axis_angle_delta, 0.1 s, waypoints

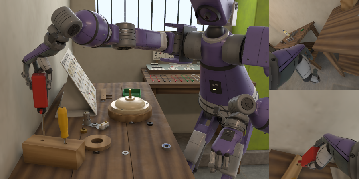R 718 -312 264, 0 -1 -100, 42 -91 0, 40, tips 15 12 124, 23 64 126, 7 70 125, -10 43 55. L 422 183 7, 4 0 -100, -100 1 -4, 23, tips 17 -20 106, 16 -74 108, 6 -43 74, -10 -40 66. Base. Camera 1198 451 509, -75 -59 -29, -62 79 1

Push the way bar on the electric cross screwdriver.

right position: -3.2 -0.5 2.0; rotation: 0.61 -0.41 -0.68 0.3; gripper: 2.5; thumb: 0.5 4.5 -1.4; index: -0.3 -2.4 -0.9; middle: -0.1 -2.1 -0.9; ring: 0.0 0.0 0.0
left position: 0.0 0.0 5.8; rotation: 0.02 0.04 -1.00 0.8; gripper: 2.3; thumb: 0.0 0.0 0.0; index: 0.0 -0.1 0.0; middle: 0.0 0.0 -0.2; ring: 0.0 0.0 -0.1
base: 0.0 0.0 0.0
